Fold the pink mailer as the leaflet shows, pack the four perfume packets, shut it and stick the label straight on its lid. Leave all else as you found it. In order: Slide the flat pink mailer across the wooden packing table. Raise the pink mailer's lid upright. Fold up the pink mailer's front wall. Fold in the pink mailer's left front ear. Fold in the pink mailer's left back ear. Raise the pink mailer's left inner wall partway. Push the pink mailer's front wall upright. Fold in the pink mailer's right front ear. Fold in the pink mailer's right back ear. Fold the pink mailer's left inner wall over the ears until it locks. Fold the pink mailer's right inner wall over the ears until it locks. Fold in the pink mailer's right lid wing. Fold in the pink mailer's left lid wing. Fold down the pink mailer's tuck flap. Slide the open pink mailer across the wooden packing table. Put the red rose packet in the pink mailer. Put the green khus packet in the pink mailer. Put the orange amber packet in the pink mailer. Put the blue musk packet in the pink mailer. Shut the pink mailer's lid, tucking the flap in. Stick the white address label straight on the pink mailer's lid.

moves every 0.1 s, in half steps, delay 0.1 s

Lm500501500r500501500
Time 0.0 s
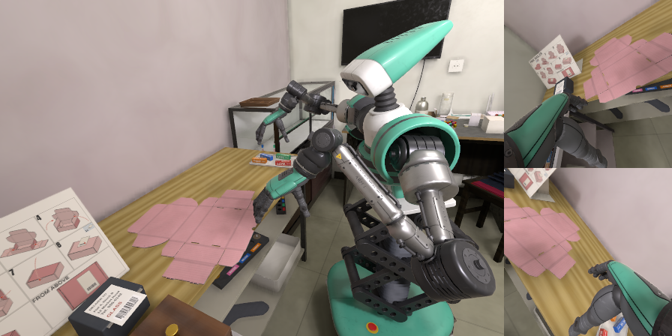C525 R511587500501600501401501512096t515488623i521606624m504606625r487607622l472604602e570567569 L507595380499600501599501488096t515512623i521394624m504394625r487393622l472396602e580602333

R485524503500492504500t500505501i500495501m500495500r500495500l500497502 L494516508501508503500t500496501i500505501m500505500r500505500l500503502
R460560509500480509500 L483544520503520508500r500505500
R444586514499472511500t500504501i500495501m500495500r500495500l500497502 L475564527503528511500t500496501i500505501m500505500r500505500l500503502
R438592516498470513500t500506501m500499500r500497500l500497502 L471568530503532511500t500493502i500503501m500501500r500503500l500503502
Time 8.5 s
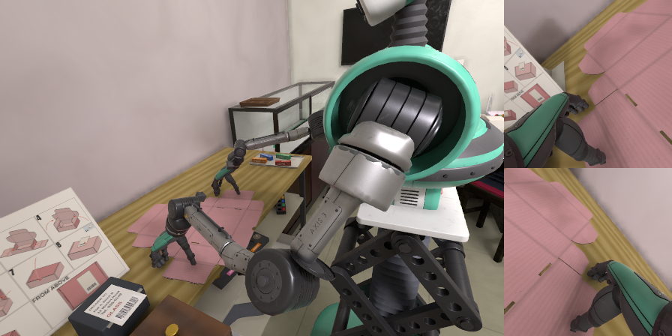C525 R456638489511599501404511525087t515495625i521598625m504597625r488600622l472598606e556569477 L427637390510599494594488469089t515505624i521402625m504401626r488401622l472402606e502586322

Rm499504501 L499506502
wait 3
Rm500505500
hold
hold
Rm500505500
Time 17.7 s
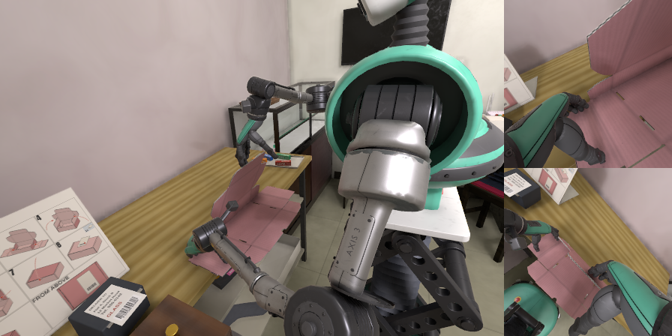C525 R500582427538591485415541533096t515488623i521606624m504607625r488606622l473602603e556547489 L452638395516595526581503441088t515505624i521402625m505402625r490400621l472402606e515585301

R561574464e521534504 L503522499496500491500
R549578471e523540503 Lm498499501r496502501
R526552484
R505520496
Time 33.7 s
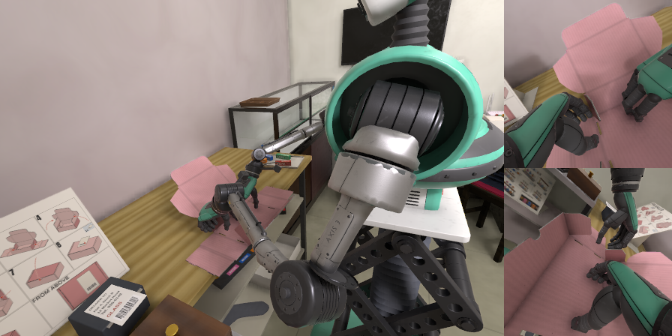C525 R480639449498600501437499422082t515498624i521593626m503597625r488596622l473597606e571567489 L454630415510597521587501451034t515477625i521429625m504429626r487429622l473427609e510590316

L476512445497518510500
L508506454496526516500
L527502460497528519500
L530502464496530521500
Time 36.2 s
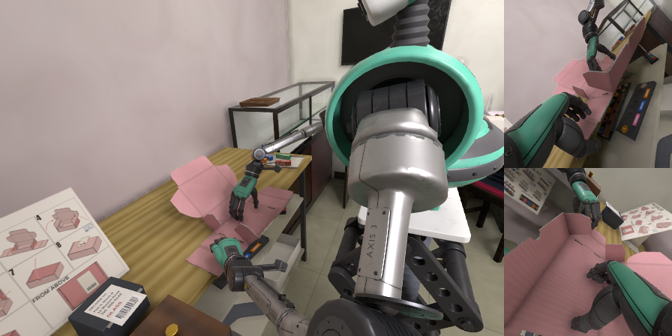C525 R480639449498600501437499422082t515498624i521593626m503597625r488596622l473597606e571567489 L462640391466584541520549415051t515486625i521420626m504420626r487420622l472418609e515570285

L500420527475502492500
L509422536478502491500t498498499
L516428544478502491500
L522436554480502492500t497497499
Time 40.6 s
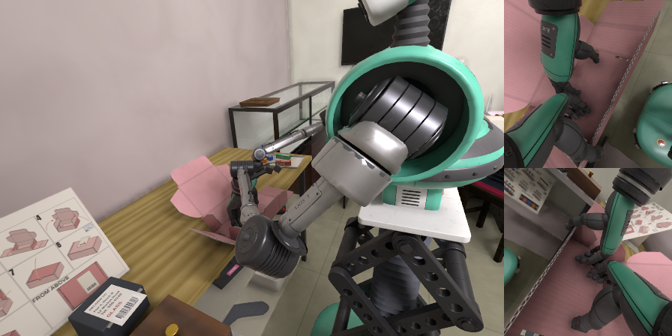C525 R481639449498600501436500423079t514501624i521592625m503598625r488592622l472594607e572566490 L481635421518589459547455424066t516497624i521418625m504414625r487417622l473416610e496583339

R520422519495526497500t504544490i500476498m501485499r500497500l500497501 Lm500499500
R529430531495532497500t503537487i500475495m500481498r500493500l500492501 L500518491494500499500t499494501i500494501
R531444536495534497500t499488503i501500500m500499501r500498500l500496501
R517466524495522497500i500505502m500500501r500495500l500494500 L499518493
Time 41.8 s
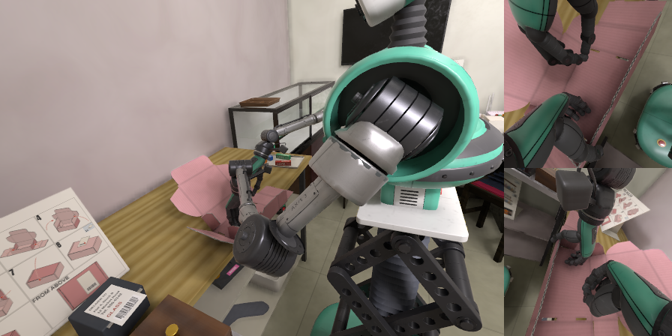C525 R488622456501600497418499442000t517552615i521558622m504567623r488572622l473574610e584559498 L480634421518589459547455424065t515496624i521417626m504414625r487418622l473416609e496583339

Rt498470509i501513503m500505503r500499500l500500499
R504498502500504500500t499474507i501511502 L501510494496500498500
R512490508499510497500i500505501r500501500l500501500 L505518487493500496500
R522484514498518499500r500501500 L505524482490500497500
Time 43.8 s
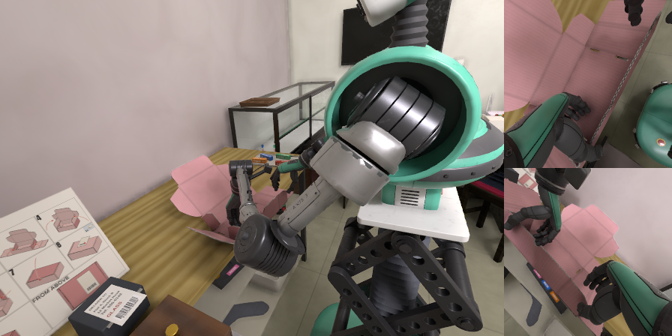C525 R515630463477597506407476528033t515523624i521571626m504571625r488571622l473573609e616562496 L480634421518589458547455424066t515495624i521416625m504414625r487418622l473416609e496583339

R447530525488508494500
R435506525484510492500
R429498511482512491500
R432498488484510492500t500503500
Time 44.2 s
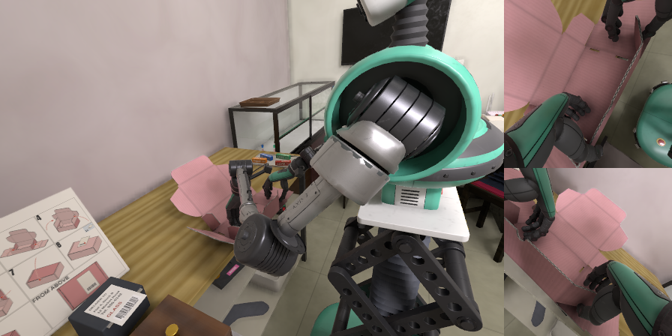C525 R504636467482598498408484535035t515520624i521571626m504571625r488571622l473573609e606568495 L480634421518589458547455424065t515495624i521416625m504414625r487418622l473416609e496583339

R442498464488508494500t500503500
R460498446492504494500t500503500e448526483
R479500435496502495500t501503500e460524482
R492500444497500496500
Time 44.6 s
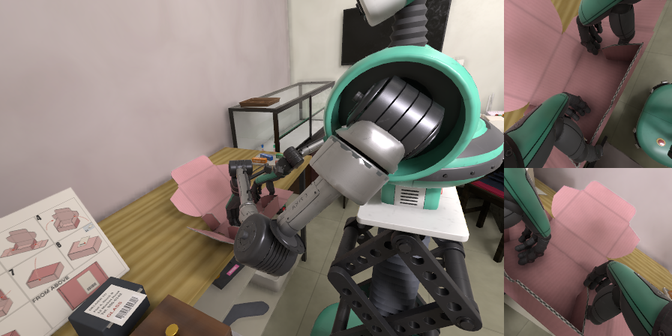C525 R494636459487599491409492541033t514523624i521571626m504571625r488571622l473573609e596574491 L480634421518589458547454424065t515496624i521417625m504414625r487418622l473416609e496583339

R499500468499500497500
Rt502500500
Rt502499500
hold
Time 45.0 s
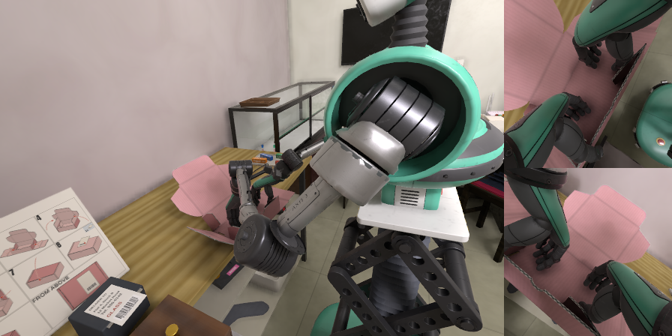C525 R493636453488599490409493541031t515525624i521571626m504571625r488571622l473573609e594575490 L480634421519589458547454424065t515496624i521418625m504414625r487418622l473416609e496583339

Rt501498500
hold
hold
Rt500498500
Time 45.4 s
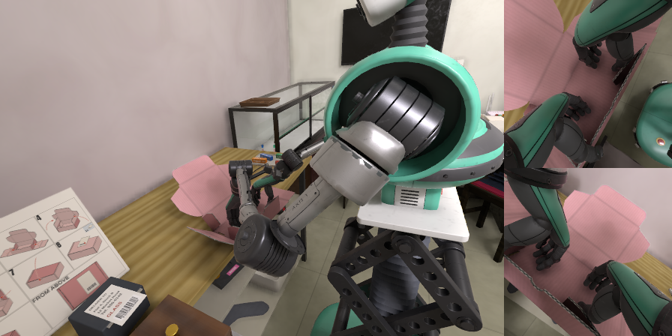C525 R493636453488599490409493541032t516524624i521571626m504571625r488571622l473573609e594575490 L480634421519589458547454424065t515496624i521418625m504414625r487418622l473416609e496583339

R501502498t500498501
Rt499498501
hold
R500500500
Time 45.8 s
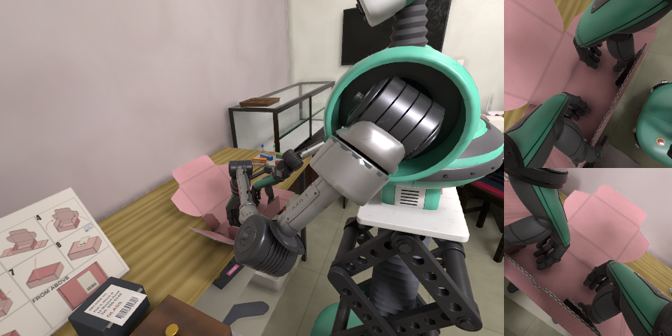C525 R494636452488599490409494541034t515522625i521571626m504571625r488571622l473573609e594575490 L480634421519589458547454424066t515496624i521418625m504414625r487418622l473416609e496583339

hold
Rt500500499
hold
R505500521501502503500
R519498555504506506500
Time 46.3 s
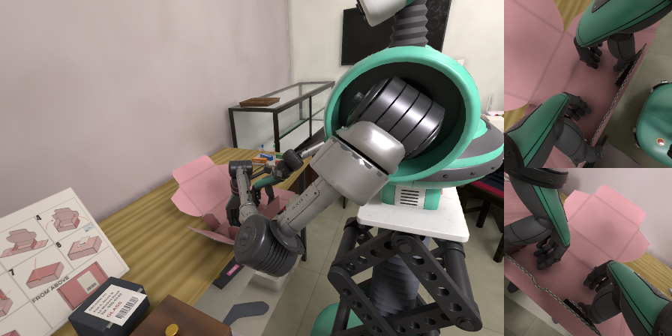C525 R494636453488599490409493541033t515523624i521571626m504571625r488571622l473573609e595575490 L480634421519589458547454424066t515496624i521418625m504414625r487418622l473416609e496583339

R541496573506506505500
R561494569506500505500
R556496567502502501500
R533494571493512496500
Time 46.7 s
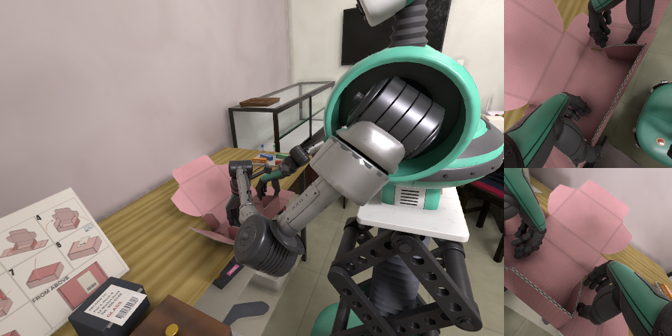C525 R504635467484599494410488542034t515522624i521571626m504571625r488571622l473573609e609566496 L480634421519589458547454424066t515496624i521418625m504414625r487418622l473416609e496583339

R506494573484522492500t500501500e509466518
R487494570478526491500
R478494565476526490500
R473496565479526489500
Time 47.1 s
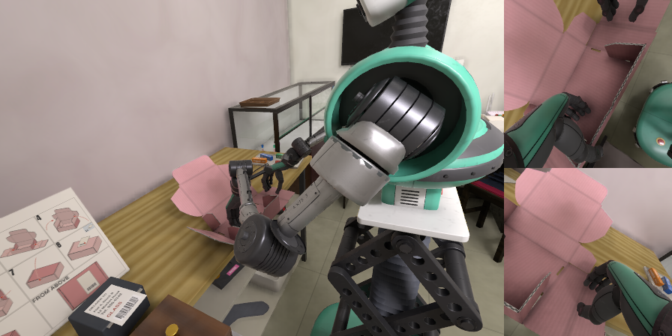C525 R505633482488598484418499557033t515523624i521571626m504571625r488571622l473573609e608561499 L480634421519589458547454424065t515496624i521418625m504414625r487418622l473416609e496583339

R457504557482522491500
R434518541489514495500
R429520502
R442510455500500500500
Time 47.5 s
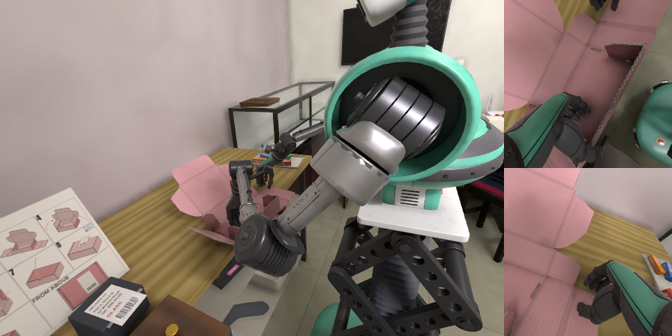C525 R494635491490596474427511567033t515523624i521571626m504571625r488571622l473573609e597566497 L480634421518589458547454424065t515496624i521418625m504414625r487418622l473416609e496583339

R476498432503498504500
R515486440506496505500e515500501
R533480449507494508500
R523474447503492511500
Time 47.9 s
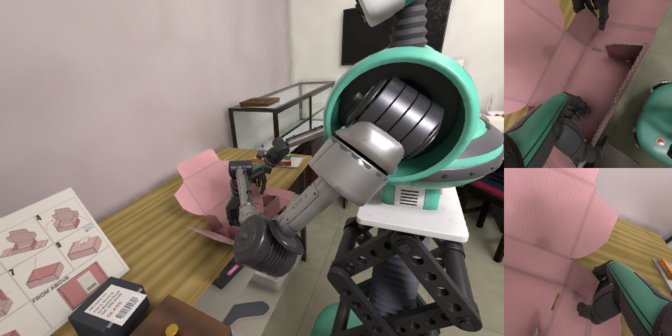C525 R492634480488596477425507566033t515523624i521572626m504571625r488571622l473573609e598567496 L480635421519589458547454424065t515497624i521418625m504414625r487418622l473416609e496583339

R502474443502492514500i501498499
R483482442498492517500
R466498444497490519500
R455512452499490515500
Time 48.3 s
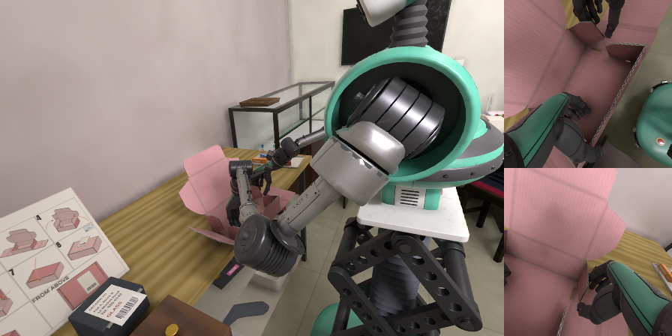C525 R492630468478595476421498561033t515523624i521571625m504571625r488571622l473573609e599570494 L480634421519589458547454424065t515497624i521418625m504414625r487418622l473416609e496583339

R449526467503492513500i500499500
R446536483505494512500
R458532494505496507500
R479516498i500501500
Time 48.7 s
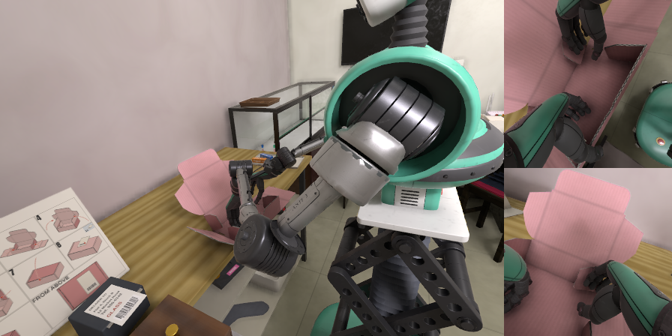C525 R481635462471593476418489557032t515523624i521570625m504571625r488571622l473573609e593577488 L480634421519589458547454424065t515497624i521418625m504414625r487418622l473416609e496583339

hold
hold
hold
hold
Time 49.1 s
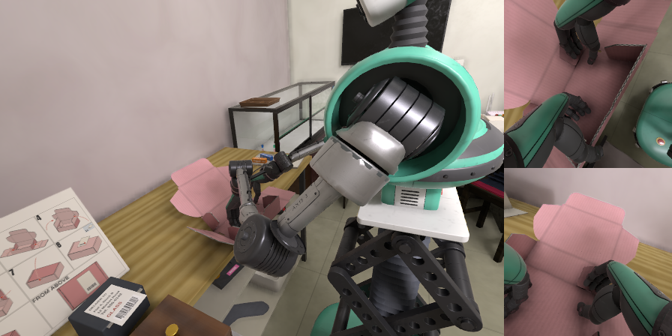C525 R480636462471593477418488556032t515523624i521571625m504570625r488571622l473573609e592577488 L480634421519589458547454424065t515497624i521418625m504414625r487418622l473416609e496583339

R522478518496504494500e518474523
R549458536493508487500m500501501
R558464554496510482500
R554482566499506479500
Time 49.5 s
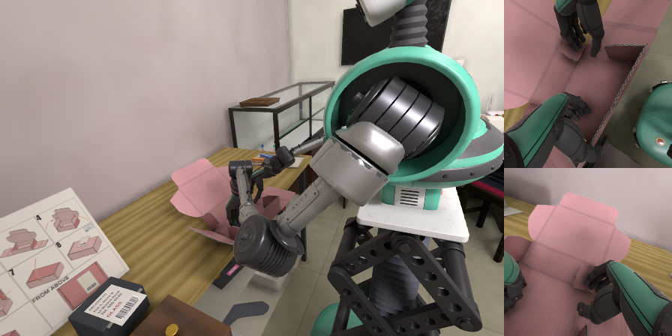C525 R487631466475594476420494560033t515523624i521571625m504571626r488571622l473573609e598570494 L480634421519589458547454424065t515497624i521418625m504414625r487418622l473416609e496583339

R542494571506494485500
R533502564510478494500
R526502542513462497500
R520496519517452497500
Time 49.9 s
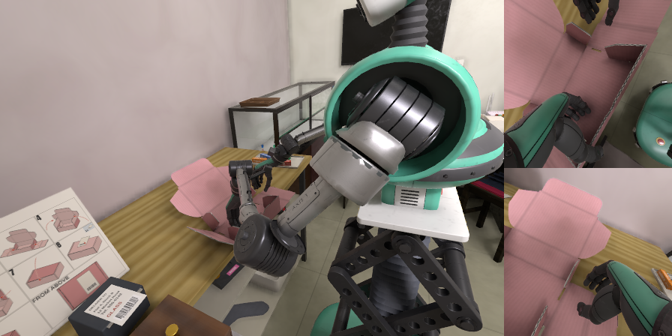C525 R496630480485597479415498552033t515523624i521571625m504571626r488571622l473573609e604561499 L480634421519589458547454424065t515497624i521418625m504414625r487418622l473416609e496583339

R516494504519448498500
R515494497518448500500
R514494494513448500500
R513494493510446503500
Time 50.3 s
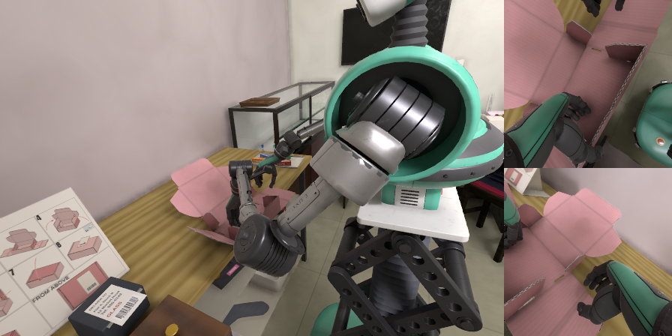C525 R500629481492599487402494516033t515523624i521571625m504571626r488571622l473573609e606555501 L480634421519589458547454424065t515497624i521418625m504414625r487418622l473416609e496583339

R512494495504448506500
R509496496496452507500
R505498496485458508500
R498498495475464510500
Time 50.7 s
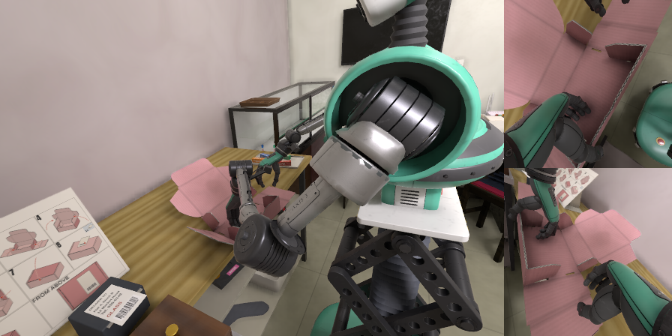C525 R503627480492598484403489480033t515523624i521571625m504571626r488571622l473573609e606552503 L480634421519589458547454424065t515497624i521418625m504414625r487418622l473416609e496583339

R495498493465470511500
R493500492455476513500
R490502493451480513500
R488504492449482512500
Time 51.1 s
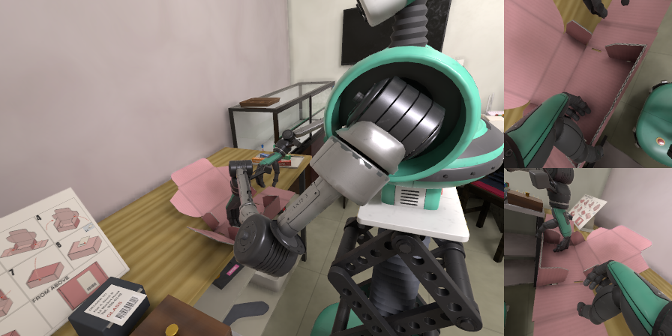C525 R502627478490589456410473466033t515523624i521571625m504571626r488571622l473573609e602561499 L480634421519589458547454424065t515497624i521418625m504414625r487418622l473416609e496583339

R490504493457486509500
R493502496477492506500
hold
hold
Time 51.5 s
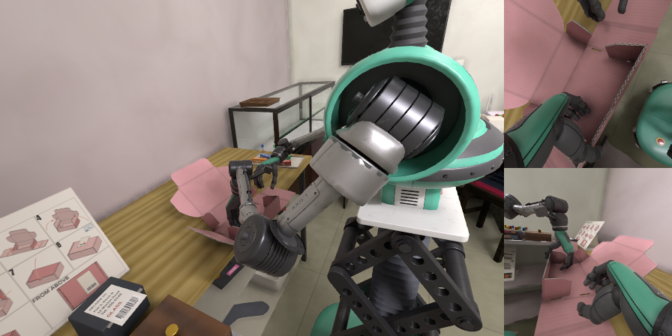C525 R501627476490575435415460466033t515523624i521571625m504571626r488571622l473573609e596568495 L480635421519589458547454424065t515497624i521418625m504414625r487418622l473416609e496583339

hold
Rt503501500i500504501
Rt526513498i501516501m500511502r500504501l500501500
Rt546533487i503545493m500537502r499519502l497508499
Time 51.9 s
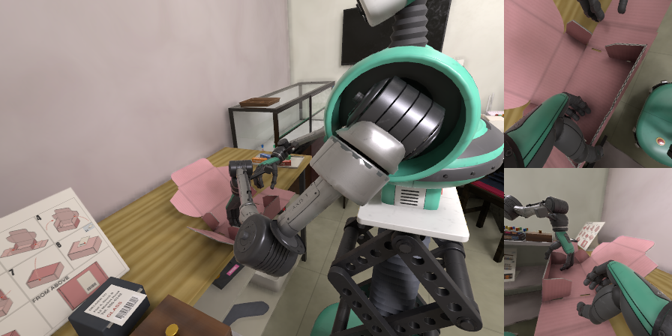C525 R501627476490575435415460466035t524526624i522577626m504574627r488572622l473573609e596568495 L480634421519589458547454424065t515497624i521418625m504414625r487418622l473416609e496583339

Rt546551470i504559479m500557493r496549494l493523495
Rt521560458i504546476m500564476r495562479l490539484
Rt493550463i502523483m500538480r496547475l492535481
Rt486529478i501508492m500516488l495523483
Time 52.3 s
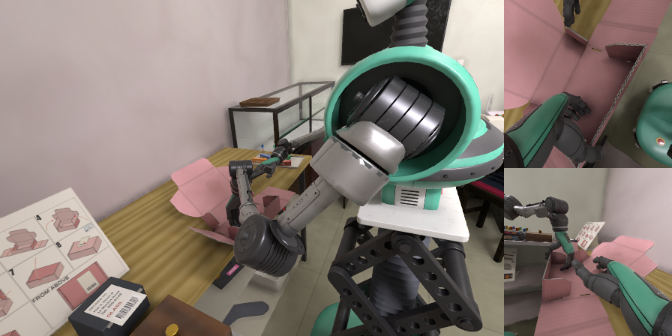C525 R501627476490575435415460466034t568592582i526637603m504646610r483637606l463612596e596568495 L480634421519589458547454424065t515497624i521418625m504414625r487418622l473416609e496583339

Rt491511492i501507493m500507492r500508492l498511490
Rt495503499m500506494
Rt508496500i500503497
Rt524486497
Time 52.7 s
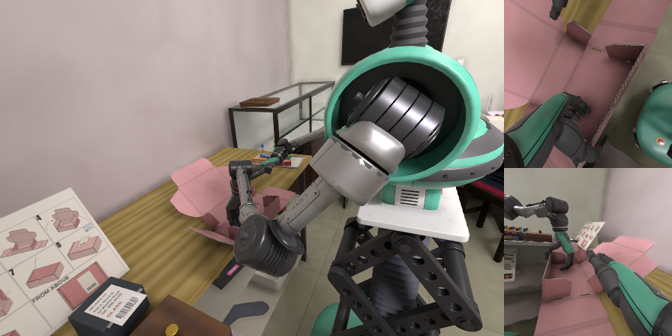C525 R501627476490575435415460466031t559602575i527644597m504653602r483645598l460623586e596568495 L480634421519589458547454424065t515497624i521418625m504414625r487418622l473416609e496583339

Rt524486497
Rt524483495
Rt525478493
Rt523477492
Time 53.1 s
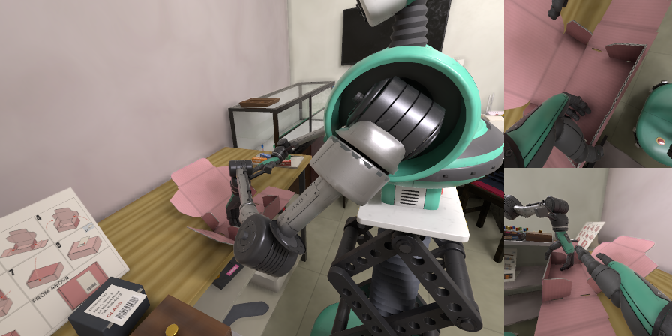C525 R501627476490575435415460466052t592581569i527644597m504653602r483645598l460623586e596568495 L480634421519589458547454424065t515497624i521418625m504414625r487418622l473416609e496583339

Rt520475491
Rt515477491
Rt512477490
Rt510477490
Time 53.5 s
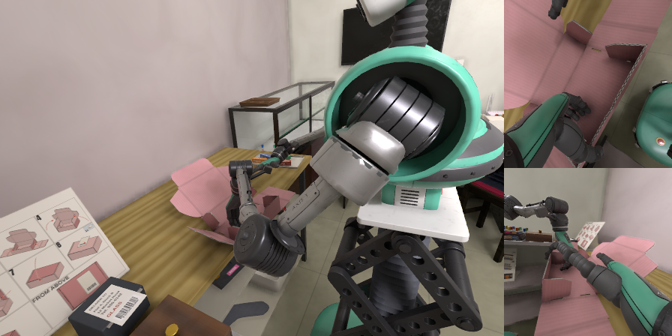C525 R501627476490575435415460466082t614551558i527644597m504653602r483645598l460623586e596568495 L480634421519589458547454424065t515497624i521418625m504414625r487418622l473416609e496583339

Rt508477490
Rt506476489
Rt503482491
R496502498
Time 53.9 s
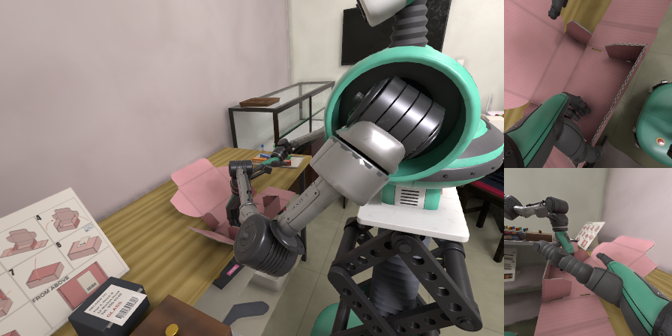C525 R501627476490575435415460466096t623523545i527644597m504653602r483645598l460623586e596568495 L480634421519589458547454424065t515497624i521418625m504414625r487418622l473416609e496583339

R474510476
R446522448
R440528438502502501500
R457530444
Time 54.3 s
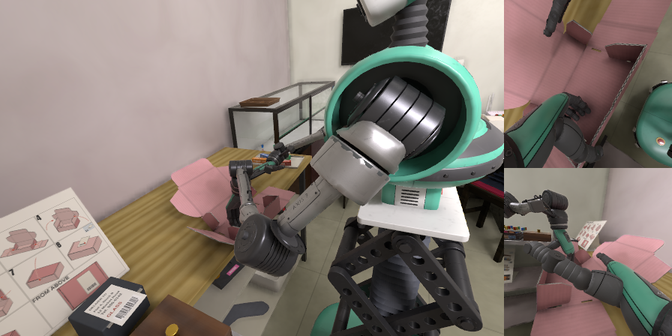C525 R492630467490575435415460467096t623519543i527644597m504653602r483645598l460623586e590572492 L480635421519589458547454424065t515497624i521418625m504414625r487418622l473416609e496583339

R490526459505500503500
R516520472512498508500
R531516480516498513500
R535518480519498516500l499499500
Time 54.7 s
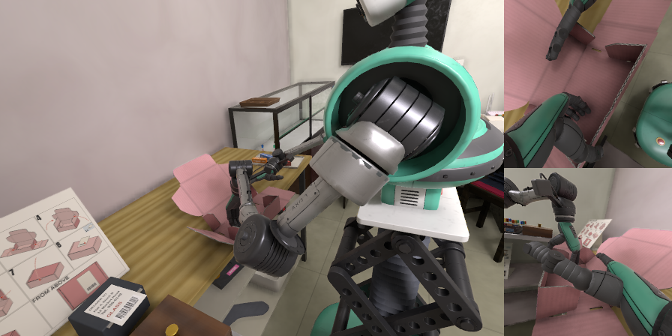C525 R493634460485579441418457463096t623519543i527644597m504653602r483645598l461624585e593574491 L480634421519589458547454424065t515497624i521418625m504414625r487418622l473416609e496583339

R535522480519498516500e545496505
R532524481518498514500l498498501
R528526485518498514500l499499502
R522528487518498514500
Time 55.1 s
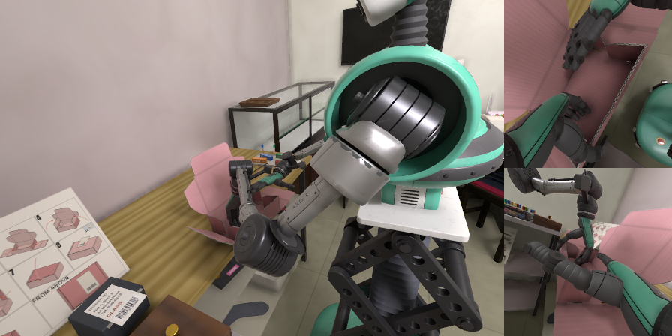C525 R500639457476585452424454455096t623519543i527644597m504653602r483645598l459622585e602574491 L480634421519589458547454424065t515497624i521418625m504414625r487418622l473416609e496583339

R510528494520498514500l501498504
R496526500519496516500l502499502
R490526502518496514500l503499502
R490530502518498514500l503500500
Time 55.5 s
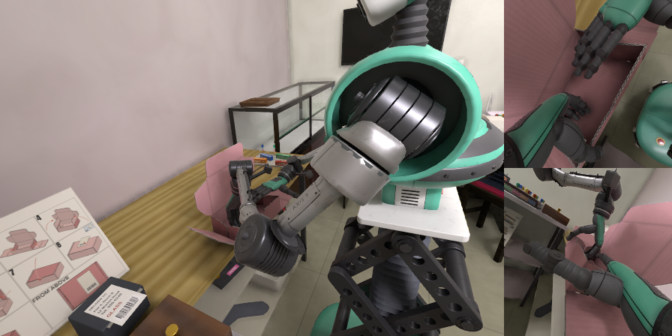C525 R500643457466587464431451447096t623519543i527644597m504653602r483645598l461624585e604576489 L480634421519589458547454424066t515496624i521418625m504414625r487418622l473416609e496583339

R492524503512498508500l500503496
R497520501l497503495
Rl495503495
R500512500l494502495
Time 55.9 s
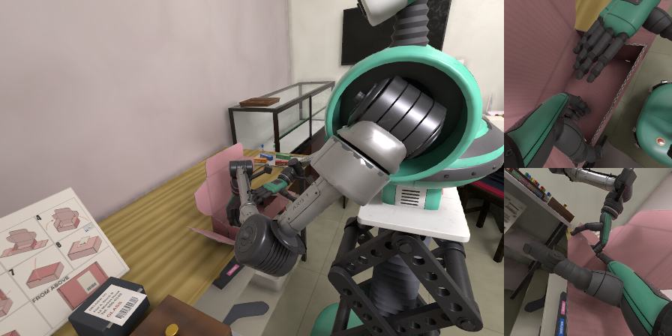C525 R499645457461587469434451443096t623519543i527644597m504653602r483645598l460628579e605578488 L480634421519589458547454424065t515496624i521418625m504414625r487418622l473416609e496583339

Ri501500500l494502495 L502520487
Ri501499500l497500498 L502488483501502503500t500500501i500493501m500497501r500497500l500497500
R499514502l500499502 L499446479513504509500t500505501i500489501m500492501r500489500l500493499
R500518500498500495500l504497506 L494410481527508514500t500510500i500487500m500488500r500484500l500486496
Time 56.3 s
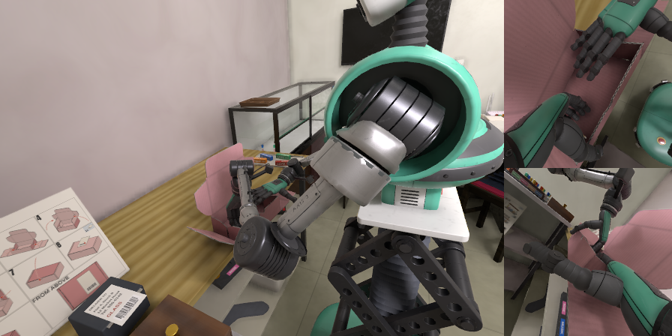C525 R499645457462587469434451443096t623519543i527643597m504653602r483645598l456629576e605578488 L480630419515591462547460422072t515497625i521410626m504410626r487414622l473413609e495583334

R501520498496502494500i499500500l507495508 L490402479532512516500t500509500i500490500m500490500r500486500l500490497
R503522499i499500502l508493511 L482428466534524513500i500494499r500492500
Ri498497505l506491512 L469460451535536511500l500497499
Ri499497504l502489512 L464482439536544509500
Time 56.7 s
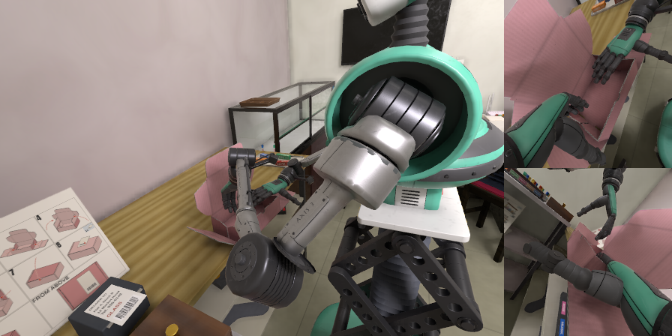C525 R499645457461587469434450444096t623519543i526643598m504653602r483645598l464625583e605578487 L476614412500599485536486408091t515506625i521400626m504401626r487400622l473402605e495577314

Ri499498502l497492509 L465490437535548507500
Ri501505494l492495504 L464492439535548507500
Ri502505494l490497501 L463492441537546507500
Ri502505494l490499498 L461494440535544507500
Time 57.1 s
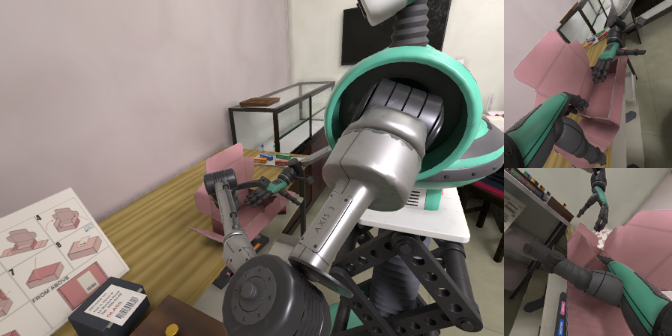C525 R499645457461587470434451443096t623519543i526644597m504653602r483645598l457621587e605578487 L468612399493599513502513401091t515506625i521400625m504400626r487400622l473401605e499563291

Ri502504493l495500498 L459496441533542506500
R501522503495500493500i502504493l502502498 L450494439529538506500e523496476
R501522503i501504493l509502500 L440494433520536506500e519518494
Ri500504493l511499504 L432496431504524502500e499510506
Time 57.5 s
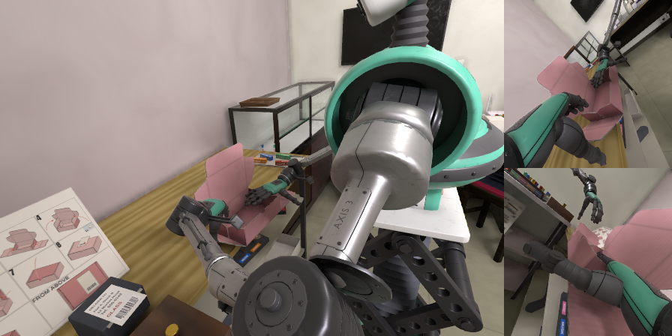C525 R499645457462587469433451444096t623519543i528648592m504653602r483645598l458625582e604578488 L458610386493594534473531409091t515506625i521400625m504400626r487400622l473401605e504560285

Ri499504493l511498505 L425498437483508498500
Ri499504493l507496506 L431518451474500498500
Ri498504493l502492509 L444548469476496499500
Rl494493508 L463576488483496498500
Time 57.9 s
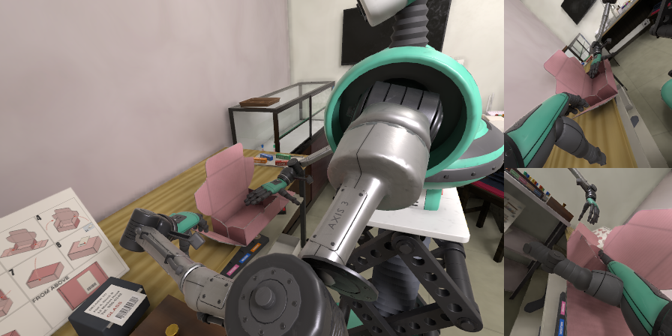C525 R498645457461587470434451443096t623519543i527651587m504653602r483645598l467625584e604578488 L445614374495597522471520406091t515506625i521400625m504400626r487400622l473401605e500561289

Ri500501498l490494506 L481592502
Ri502499502l490494504 L492574507497500501500
Ri503497505l490495503 L496534507
Ri503496506l493496502
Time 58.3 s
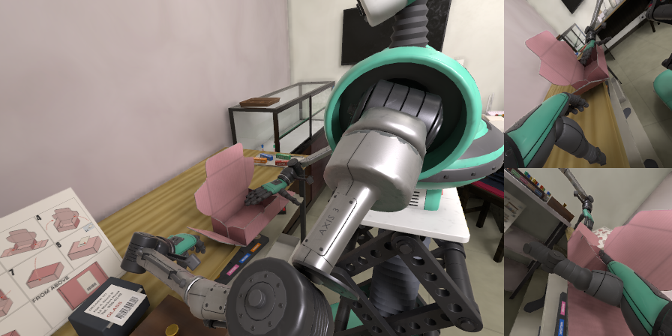C525 R499645457461587470434451443096t623519543i528650589m504653602r483645598l456621586e605578487 L442628374495598519472517406091t515506625i521400625m504400626r487400622l473401605e499568295

Ri502494508l498499501 L498500504
Ri501494507l505501500 Li500501500r500499500l499501500
Ri498496505l511501501 L508498515509502500500t500495500i500507500m500505500r500505500l500505502
Ri496495505l511499503 L522492536524504501500t500489500i500512500m500511500r500511500l500507503
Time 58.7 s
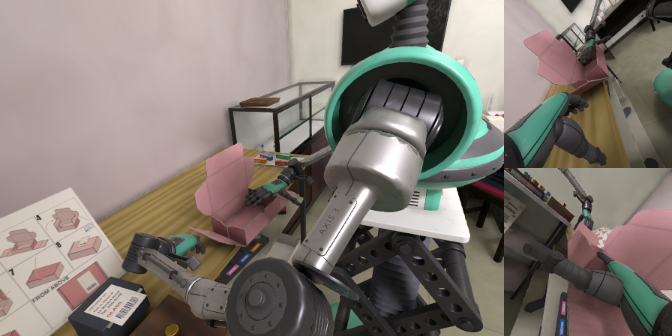C525 R499645457462587469434451444096t623519543i529643597m504653602r483645598l460623584e604578488 L443628375495598521471519406088t515505625i521403625m504402626r487401622l473405607e500568295

Ri494495504l509497505 L532482552531506500500t500490500i500511500m500511500r500511499l500506502
Ri495497502 L533466559533506501500t500492499i500505500m500504499r500504499l499503501
Ri498502498l498494507 L533456562521510502500t500497499i500503500m500504499r500504500e502508505
Ri502505496l490492508 L534452565505516503500t500501500i500501500m500501500
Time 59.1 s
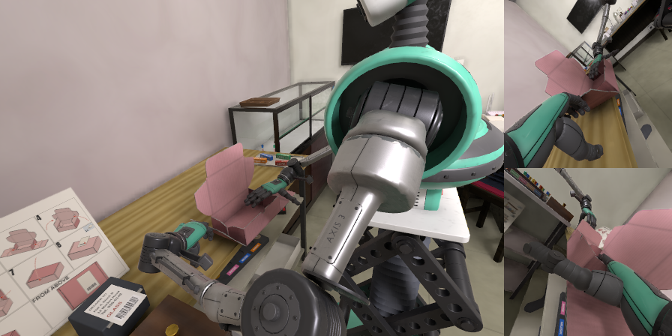C525 R498645457461587470434451443096t623519543i523640600m504653602r483645598l467624584e604578488 L450621388495591541466537414066t515493624i521413625m504412625r487411621l473411609e503572295

Ri506504496l490495505 L536454570494518504500t500493500i500505500m500504500
Ri508504495l490496502 L540464576491516504500t500498500i500501500m500501500
Ri508504495l491498499 L541480577494514504500i500499500
Ri505502497l495500498 L542498576495514502500m499498500
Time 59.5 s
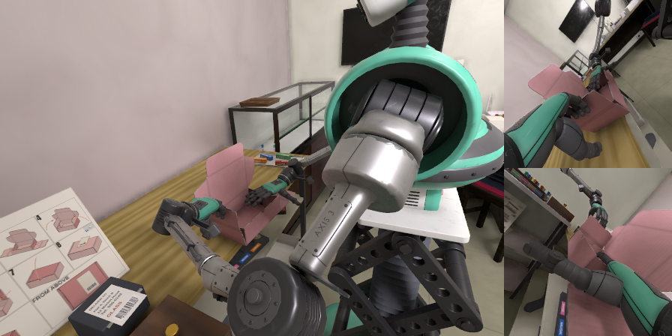C525 R499645457461587470434451443096t623519543i531646593m504653602r483645598l454622585e605578488 L459613403497593537454532417061t515491624i521415625m504416625r487414622l472411609e497572302

Ri499499502l502500500 L539518569497512501500
R504522502i492494507l510500502 L534536560
Ri488491510l512497506 L526536542500502500500i500495500m500499500
Ri487492508l511498505 L511520522500502500500i500494500
